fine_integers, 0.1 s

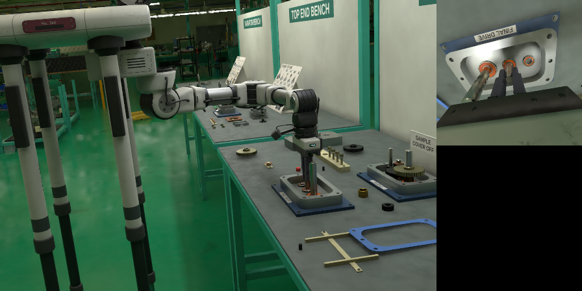R 643 -240 883, 1 0 -100, 0 100 0, 14. Base. Camera 219 -1480 1309, 13 96 -23, 98 -15 -9
64348,-23976,88272,17,31357,-40,1389,0,0,0

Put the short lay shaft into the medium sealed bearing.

64356,-23982,88072,17,31431,31,2889,8,12,-1
